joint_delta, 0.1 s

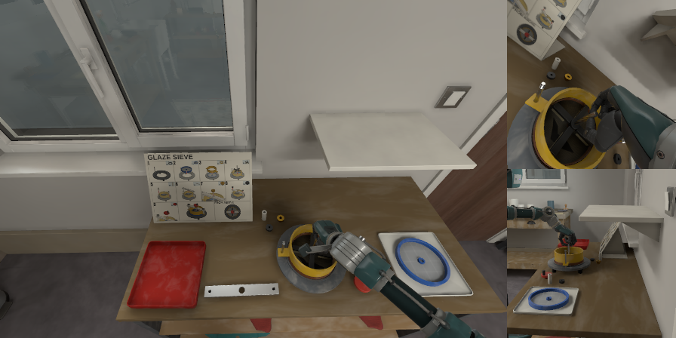R joints -1 48 -28 111 12 -54 46, 463 -235 130, 7 -1 -100, 100 -1 7, 0, tips 18 35 106, 20 55 107, 6 44 72, -10 40 64, -21 39 57. Torso joints 857. Base. Camera 133 -9 821, 71 -3 -71, -4 -100 0

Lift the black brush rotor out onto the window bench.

R505515509528518475500500t500508497i500492496m500500497r500500497l501501498 B500500500
